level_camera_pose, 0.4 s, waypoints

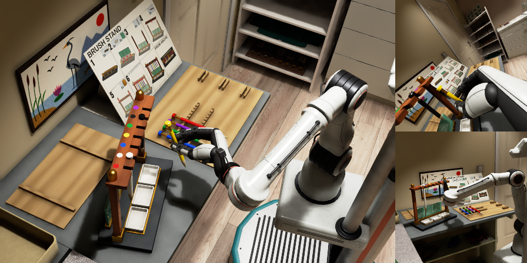R 15 1057 947, -87 35 35, 38 1 93, 5, tips 21 53 176, 33 80 178, 9 80 177, -14 60 80, -31 59 72. Base. Camera 2159, 5 73 69, 100 -7 0
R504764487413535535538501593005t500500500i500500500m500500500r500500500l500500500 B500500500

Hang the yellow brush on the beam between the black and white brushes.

R498757469407505536536499593000t503528489i498486495m499487494l501500500
